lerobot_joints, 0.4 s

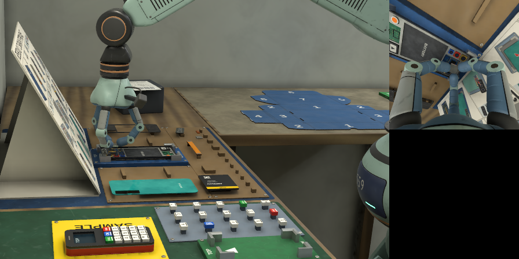R joints 5 49 67 2 56 -12, 615 -54 29, 0 1 -100, 99 11 1, 18, tips 0 -16 132, 15 8 132, -15 8 133. Torso joints 274. Base. Camera 622 1274 435, -13 -96 -26, -99 12 6
{"j1.pos": 5.1, "j2.pos": 48.7, "j3.pos": 66.9, "j4.pos": 1.8, "j5.pos": 56.2, "j6.pos": -12.5, "grip.pos": 12, "thumb_x.pos": 0.0, "thumb_y.pos": -16.4, "thumb_z.pos": 132.5, "index_x.pos": 15.0, "index_y.pos": 8.3, "index_z.pos": 132.4, "middle_x.pos": -14.6, "middle_y.pos": 7.9, "middle_z.pos": 132.8, "t1.pos": 274.0, "forward.pos": 0.0, "left.pos": 0.0, "turn_left.pos": 0.0}

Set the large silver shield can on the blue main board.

{"j1.pos": 4.8, "j2.pos": 49.9, "j3.pos": 66.6, "j4.pos": 0.6, "j5.pos": 56.1, "j6.pos": -7.6, "grip.pos": 2, "thumb_x.pos": 0.0, "thumb_y.pos": -15.0, "thumb_z.pos": 131.7, "index_x.pos": 12.0, "index_y.pos": 6.9, "index_z.pos": 130.7, "middle_x.pos": -11.8, "middle_y.pos": 7.0, "middle_z.pos": 131.1, "t1.pos": 274.0, "forward.pos": 0.0, "left.pos": 0.0, "turn_left.pos": 0.0}
